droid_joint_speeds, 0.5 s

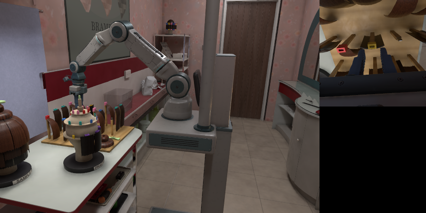R joints 0 44 -11 86 11 48 -11, 649 -71 981, 5 0 -100, -6 -100 0, 29. Torso joints 596. Base. Camera -76 1142 1355, 19 -94 -27, -98 -20 2

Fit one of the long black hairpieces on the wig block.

[0.02, 0.06, 0.03, 0.01, 0.01, -0.06, -0.03, 0.73, 0.000, 0.000, 0.000, 0.000]
